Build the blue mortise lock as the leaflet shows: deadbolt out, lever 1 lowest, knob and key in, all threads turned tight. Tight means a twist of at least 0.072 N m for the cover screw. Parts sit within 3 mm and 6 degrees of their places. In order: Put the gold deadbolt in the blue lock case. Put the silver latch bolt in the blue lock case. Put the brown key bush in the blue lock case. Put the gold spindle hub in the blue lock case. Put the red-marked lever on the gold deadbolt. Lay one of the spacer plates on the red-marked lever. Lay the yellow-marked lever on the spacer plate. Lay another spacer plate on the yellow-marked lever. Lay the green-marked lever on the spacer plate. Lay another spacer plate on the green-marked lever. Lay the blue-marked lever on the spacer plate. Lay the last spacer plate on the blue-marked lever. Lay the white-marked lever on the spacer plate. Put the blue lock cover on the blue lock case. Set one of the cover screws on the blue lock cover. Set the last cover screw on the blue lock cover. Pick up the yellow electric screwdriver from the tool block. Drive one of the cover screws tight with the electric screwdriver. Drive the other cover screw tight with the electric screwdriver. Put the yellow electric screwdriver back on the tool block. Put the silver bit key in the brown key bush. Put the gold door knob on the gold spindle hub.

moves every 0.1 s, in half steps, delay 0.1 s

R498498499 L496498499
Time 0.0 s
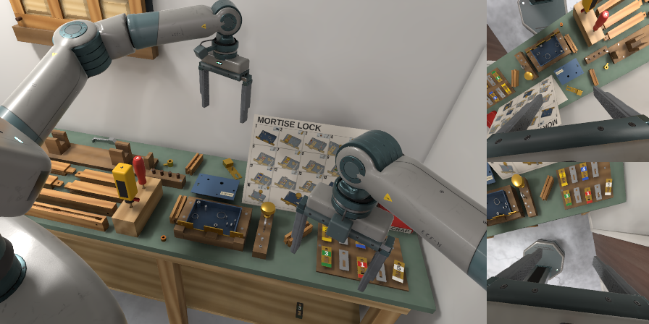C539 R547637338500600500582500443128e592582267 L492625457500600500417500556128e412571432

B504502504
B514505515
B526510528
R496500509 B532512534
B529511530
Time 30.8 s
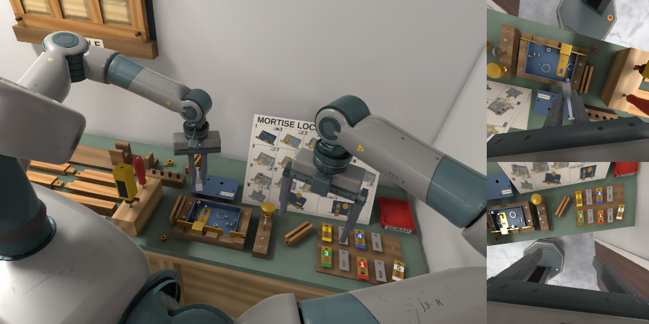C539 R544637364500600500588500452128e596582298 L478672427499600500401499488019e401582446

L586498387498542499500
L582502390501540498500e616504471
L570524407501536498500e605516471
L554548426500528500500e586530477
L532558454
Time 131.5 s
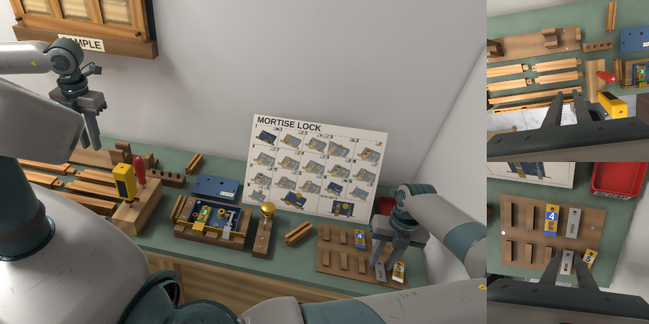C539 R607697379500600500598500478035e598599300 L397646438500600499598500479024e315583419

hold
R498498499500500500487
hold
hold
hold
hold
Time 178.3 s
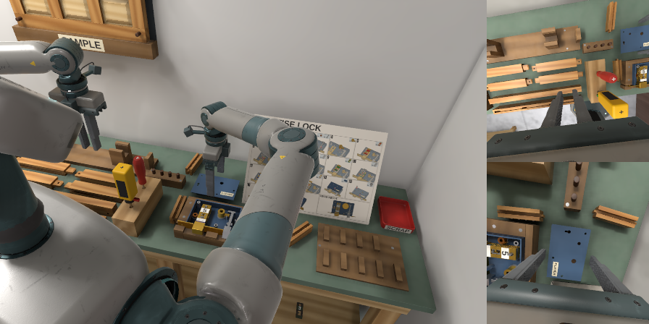C539 R486692453500600500522500598112e532606384 L397646438500600499598500479024e315583419

R500522496
hold
R501508496
hold
hold
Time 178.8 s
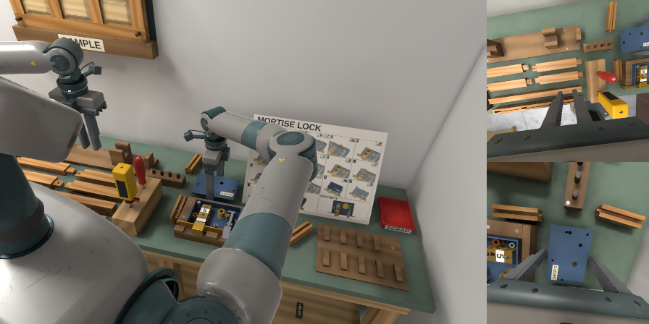C539 R486696453500600500522500598112e532608384 L397646438500600499598500479024e315583419

hold
R501496498502500501480
hold
hold
hold
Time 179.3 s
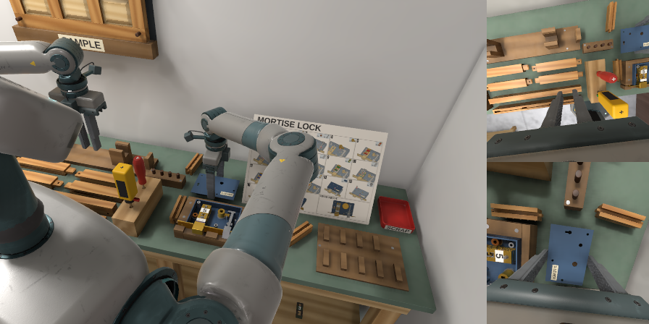C539 R486696453500600500522500598100e533608384 L397646438500600499598500479024e315583419

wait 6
R499486497
R500472496e495482502 Le502500501
R500446496
R500428489
R502424460
R502436426
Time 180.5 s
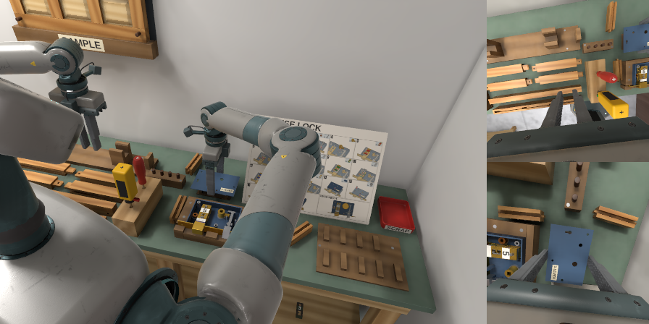C539 R486690453500600500522500598100e534603384 L397646438500600499598500479024e315583419

R508458394e570454462
R506478376e571462459
R507490368
R505496367
R505500374
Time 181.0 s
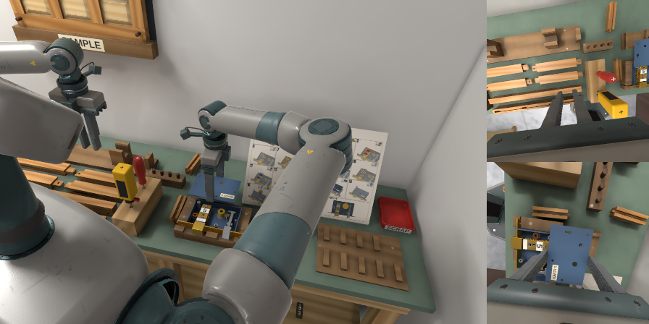C539 R487682431500600501522499598100e550593374 L397646438500600499598500479024e315582419

R505504386
R503510418
R502516449
R500516477
hold
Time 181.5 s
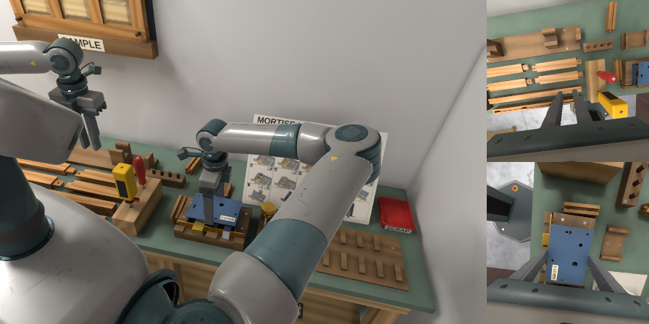C539 R488684414500600501522499598100e557593370 L397646438500600499598500479024e315582419

hold
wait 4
R501498498
hold
hold
hold
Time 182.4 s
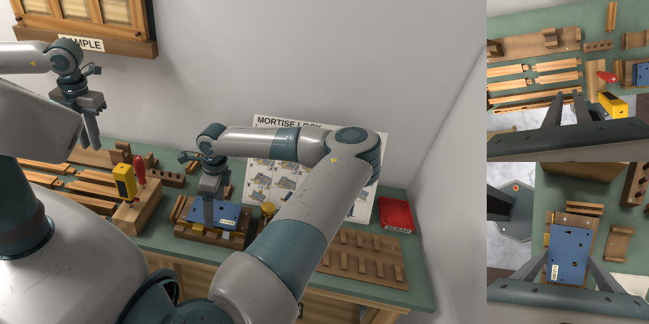C539 R488685413500600500522500598100e557594370 L397646438500600499598500479024e315582419

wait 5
R501502496
R501504496498500499500
R501508496e493506506
R501506496e494502504 Le502506505
Re497502503
R501500498
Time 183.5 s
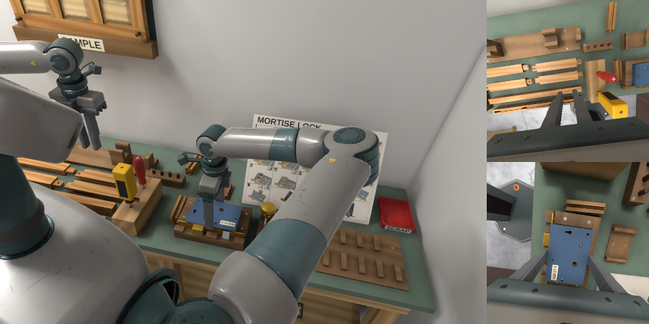C539 R488687413500600499522501598100e556594370 L397646438500600499598500479024e315583419

hold
hold
R501498498500500500510
R500498496500500500503
hold
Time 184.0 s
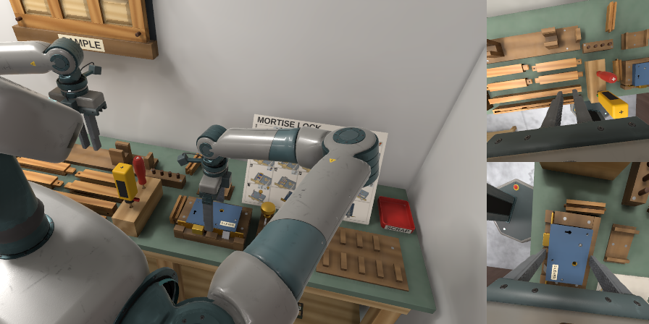C539 R488687413500600499522501598102e556594370 L397646438500600499598500479024e315583419

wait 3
R501498498
hold
hold
R501486498
R503474497
R507458494500506500500
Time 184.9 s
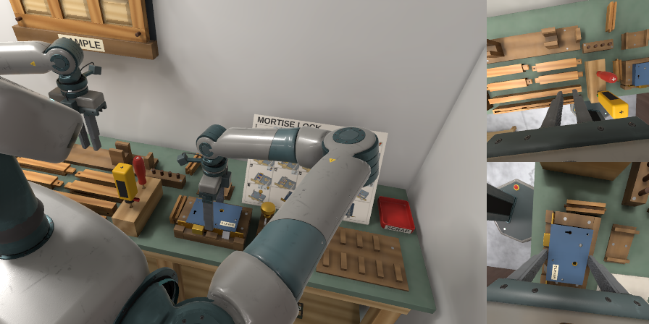C539 R488685413500600499522501598103e556594370 L397646438500600499598500479024e315583419

R513454488500516500500
R522462483500528500500
R532478478500540500460e527478474
R536492473500546500460
R538498472500548500460
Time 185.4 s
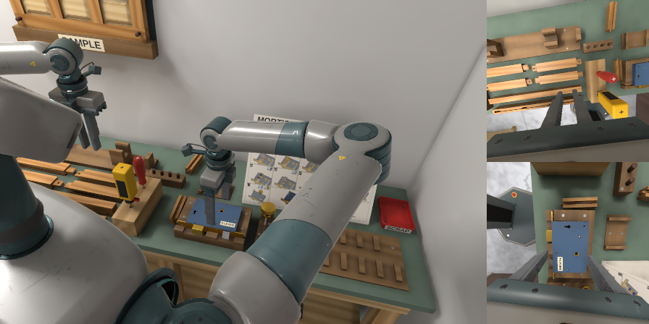C539 R492679410500600499541501591068e561589366 L397646438500600499598500479024e315583419

R537498471500548500460
R537498471500548500461
R538498472500550500500
R538498472500550500500
R538498472500550500500
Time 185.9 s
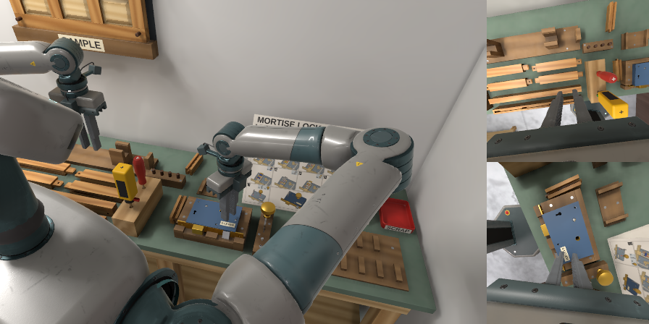C539 R500679405500600500570501572020e568588359 L397646438500600499598500479024e315583419

R538498472500548500500e527492469
R537500471500548500500
R538500472500548500500
R537498471500548500500
R538498472500548500500
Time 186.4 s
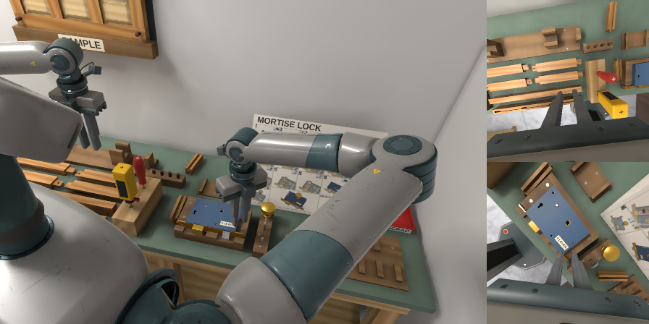C539 R508679400499600500590501543020e574587352 L397646438500600499598500479024e315583419

R537498471501548498500
R538498472501550498500
R538498472500550500500
R538500472500550500500
R538500472500548500500e522496464
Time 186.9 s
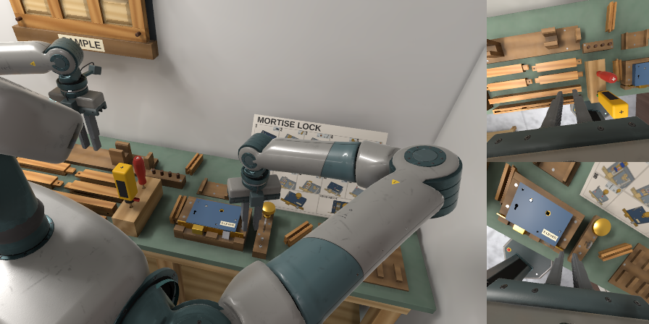C539 R515679394500600500600500510020e580587344 L397646438500600499598500479024e315583419

R537502471500548500500
R533520474500544500500
R528538476500538500500
R519550484498524499500
R510546491500512500500
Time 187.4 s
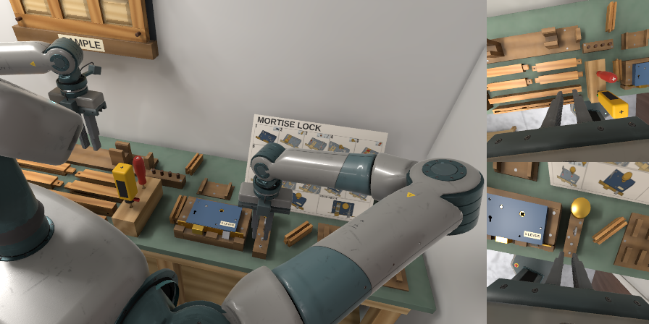C539 R522684390500600500598500480020e584589338 L397646438500600499598500479024e315584419

R504530495
hold
hold
hold
hold
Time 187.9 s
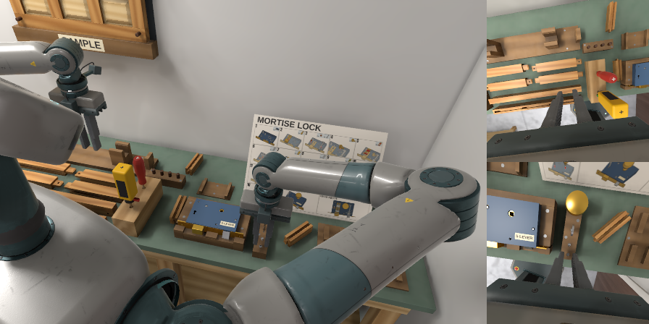C539 R522688389500600500598500479020e584592339 L397646438500600499598500479024e315584419

R501500498
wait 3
R501508498
R501518498
R501526498
R501526498
R501518498
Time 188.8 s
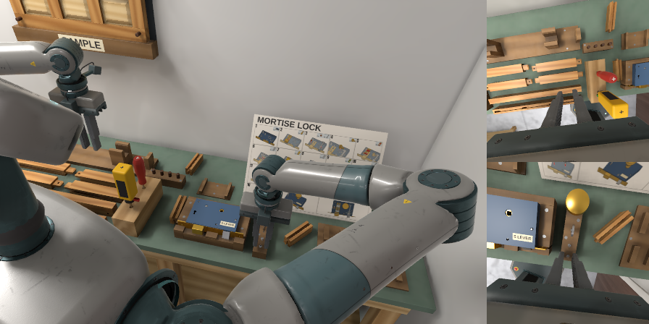C539 R522691390500600500598500479020e584594339 L397646438500600499598500479024e315584419

hold
hold
hold
R499498497500500500480
hold
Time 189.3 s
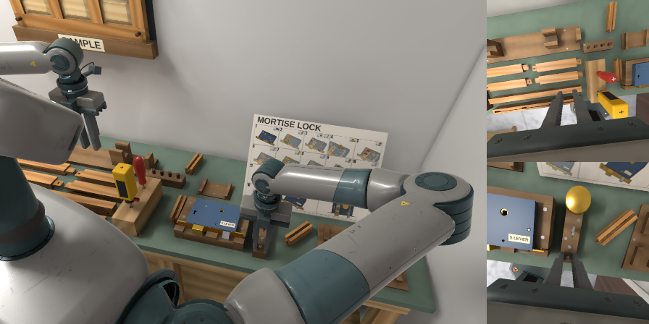C539 R522693390500600500598500479009e584595340 L397646438500600499598500479024e315584419

hold
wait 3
R501488496
R501476496e499480497
R499450497
R489434502
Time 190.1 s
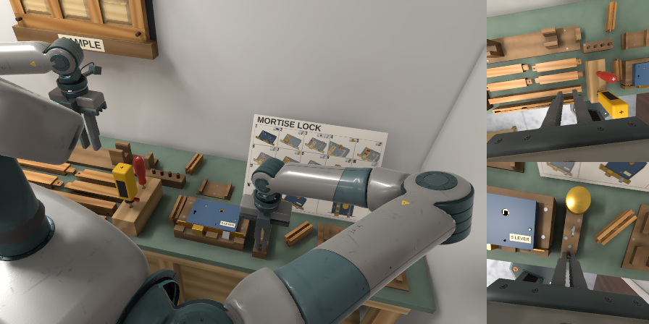C539 R522692390500600500598500479008e584594339 L397646438500600499598500479024e315584419

R457436518
R419454533
R389474545e428484599
R375488553e413492610
R375496549e412498603
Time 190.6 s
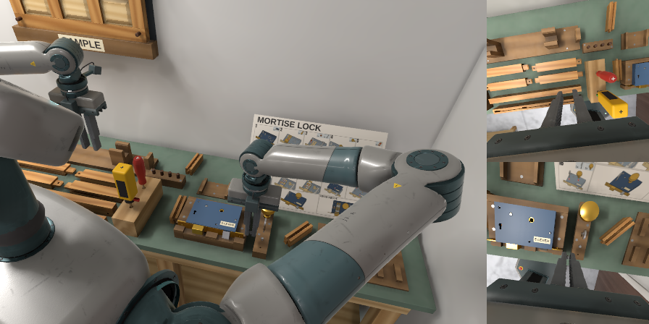C539 R509681395500600500598500479008e574587352 L397646438500600499598500479024e315583419

R385500544e414504591
R413504531
R445508522
R472508511
hold
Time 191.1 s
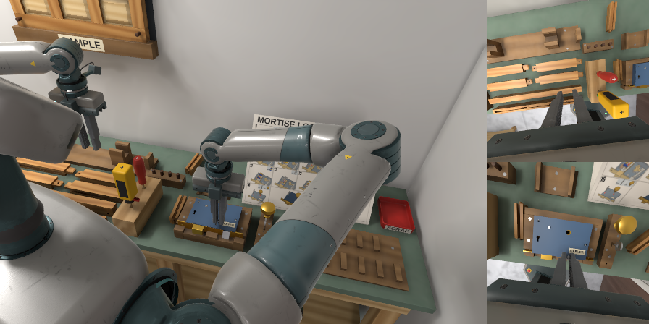C539 R490682403500600500598500479008e561588366 L397646438500600499598500479024e315583419

hold
hold
hold
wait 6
R501504496
R501508496
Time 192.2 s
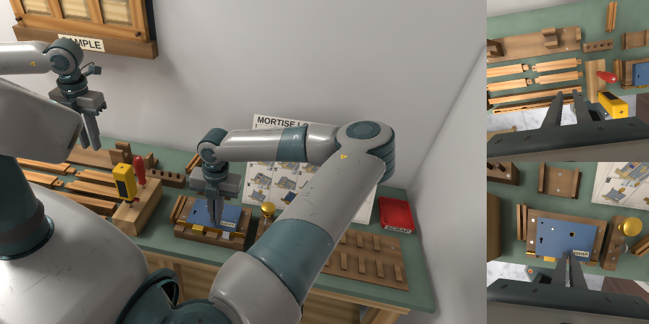C539 R489683404500600500598500479008e560588366 L397646438500600499598500479024e315583419

R502510494
R501508496
R501506496
R501506498
R501504498
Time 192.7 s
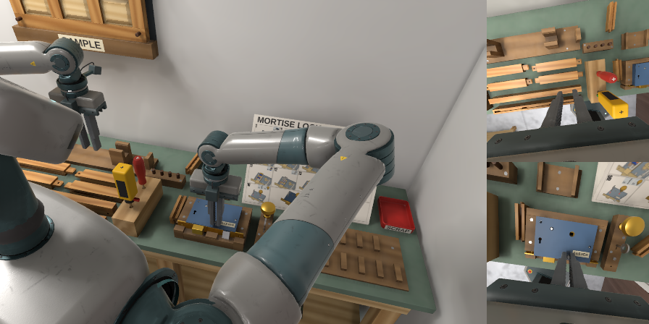C539 R489685403500600500598500479008e561589366 L397646438500600499598500479024e315583419

R501504498
hold
hold
hold
R501498496500500500510
